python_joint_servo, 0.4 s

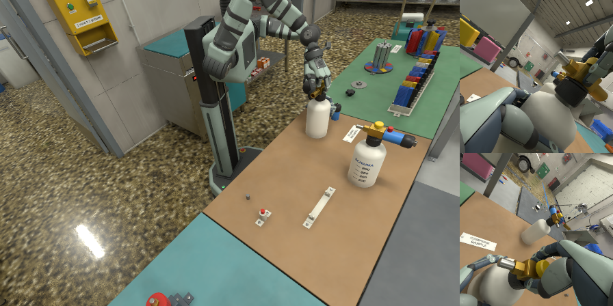R joints 154 -9 31 113 49 -24 56, 479 -145 224, 1 -1 -100, 63 -78 1, 20, tips 6 22 104, 20 52 104, 9 57 106, -8 36 47. L joints 84 11 38 91 -55 19 -7, 481 -137 127, -13 -99 1, -99 13 1, 81, tips 12 14 102, 18 -85 105, 3 -85 106, -10 -86 103. Torso joints 711. Base. Camera 561 -1065 760, -38 62 -68, 91 39 -15
right.servo_j([2.685, -0.160, 0.550, 1.972, 0.856, -0.413, 0.973])
right.gripper.move(0.020)
right.move_thumb(0.006, 0.022, 0.104)
right.move_index(0.020, 0.052, 0.104)
right.move_middle(0.009, 0.057, 0.106)
right.move_ring(-0.008, 0.036, 0.047)
left.servo_j([1.470, 0.190, 0.669, 1.593, -0.961, 0.338, -0.115])
left.gripper.move(0.081)
left.move_thumb(0.012, 0.014, 0.102)
left.move_index(0.018, -0.085, 0.105)
left.move_middle(0.003, -0.085, 0.106)
left.move_ring(-0.010, -0.086, 0.103)
torso.move(0.711)
base.move(0.000, 0.000, 0.000)

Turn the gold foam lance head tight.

right.servo_j([2.729, -0.089, 0.540, 2.062, 0.759, -0.272, 0.790])
right.gripper.move(0.007)
right.move_thumb(0.007, 0.024, 0.103)
right.move_index(0.020, 0.051, 0.104)
right.move_middle(0.008, 0.055, 0.105)
right.move_ring(-0.008, 0.035, 0.047)
left.servo_j([1.472, 0.190, 0.672, 1.599, -0.958, 0.353, -0.118])
left.gripper.move(0.071)
left.move_thumb(0.013, -0.014, 0.107)
left.move_index(0.017, -0.074, 0.107)
left.move_middle(0.003, -0.070, 0.106)
left.move_ring(-0.011, -0.082, 0.104)
